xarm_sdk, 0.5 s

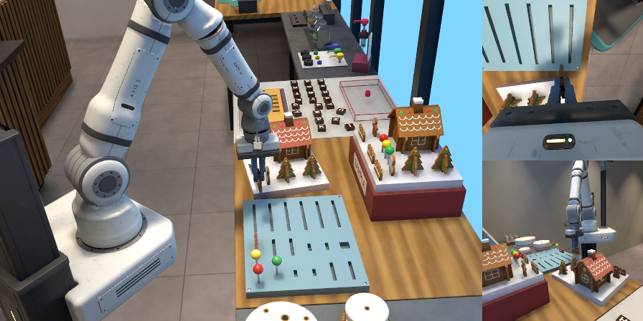R 468 -116 81, 0 -1 -100, -71 70 0, 7. Base. Camera -428 -853 874, 63 56 -54, 64 -77 -6
arm.set_servo_cartesian([467.6, -116.4, 80.7, -179.8, -0.2, -134.5])
arm.set_gripper_position(51)
base.move(0.0, 0.0, 0.0)

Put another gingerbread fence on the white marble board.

arm.set_servo_cartesian([546.3, -29.4, 67.5, -179.7, 0.0, -131.8])
arm.set_gripper_position(0)
